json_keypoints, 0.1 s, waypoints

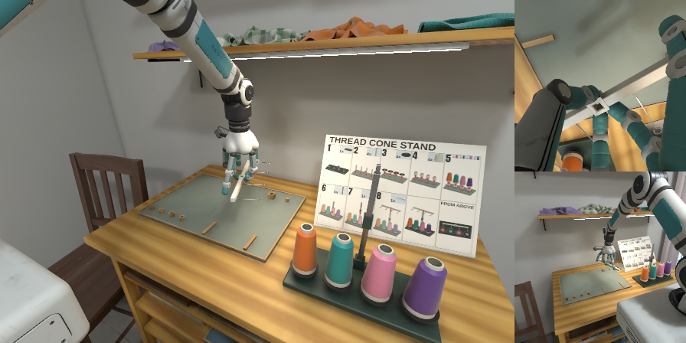R 673 5 169, 4 2 -100, 35 -94 -1, 16, tips 0 -16 146, 89 -29 145, 10 13 146, -9 13 146, -100 -33 140. Base. Camera 106 -348 490, 80 42 -42, 45 -89 -3
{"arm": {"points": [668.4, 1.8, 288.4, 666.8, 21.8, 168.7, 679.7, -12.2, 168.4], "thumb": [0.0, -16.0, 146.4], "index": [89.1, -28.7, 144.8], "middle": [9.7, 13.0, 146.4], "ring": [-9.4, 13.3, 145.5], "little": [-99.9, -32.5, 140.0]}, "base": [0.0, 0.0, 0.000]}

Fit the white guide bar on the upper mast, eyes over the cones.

{"arm": {"points": [651.3, -42.2, 308.6, 655.5, -30.0, 188.8, 658.1, -51.0, 188.7], "thumb": [0.0, -2.4, 138.9], "index": [89.2, -28.7, 144.7], "middle": [6.3, 0.2, 139.4], "ring": [-7.2, 4.3, 141.3], "little": [-99.4, -32.1, 140.7]}, "base": [-0.2, 0.1, 0.000]}
